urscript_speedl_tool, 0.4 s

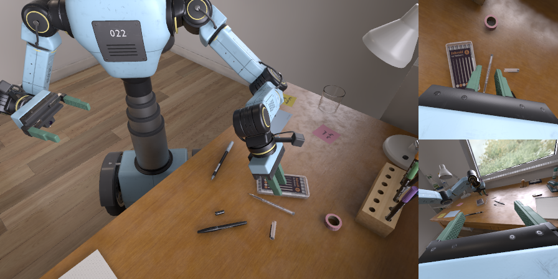R -349 435 506, 94 7 -32, -33 8 -94, 110. L 192 569 407, 43 87 -24, -47 -1 -88, 30. Camera 653, 1 70 71, 100 -1 0

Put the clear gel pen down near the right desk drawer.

speedl(in_tool([0.000, 0.000, 0.000, 0.00, 0.00, 0.00]), a=5) # right
rq_move(0) # right
speedl(in_tool([-0.004, 0.006, 0.003, 0.02, -0.01, 0.01]), a=5) # left
rq_move(186) # left
